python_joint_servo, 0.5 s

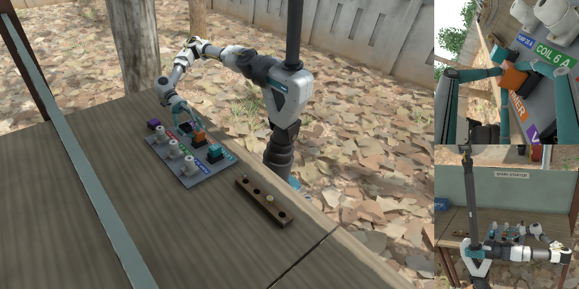R joints 63 85 -74 120 -25 52 -97, 428 -119 74, -1 95 -33, -1 -33 -94, 31, tips 0 -14 196, 23 8 198, -24 9 199. Torso joints 208. Base. Camera 897 639 775, -45 -60 -65, -80 60 1
arm.servo_j([1.103, 1.491, -1.296, 2.091, -0.437, 0.899, -1.685])
arm.gripper.move(0.031)
arm.move_thumb(0.000, -0.014, 0.196)
arm.move_index(0.023, 0.008, 0.198)
arm.move_middle(-0.024, 0.009, 0.199)
torso.move(0.208)
base.move(0.000, 0.000, 0.000)

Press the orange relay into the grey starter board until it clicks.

arm.servo_j([1.074, 1.480, -1.312, 2.065, -0.447, 0.898, -1.724])
arm.move_thumb(0.000, 0.012, 0.184)
arm.move_index(-0.023, -0.013, 0.176)
arm.move_middle(0.022, -0.013, 0.176)
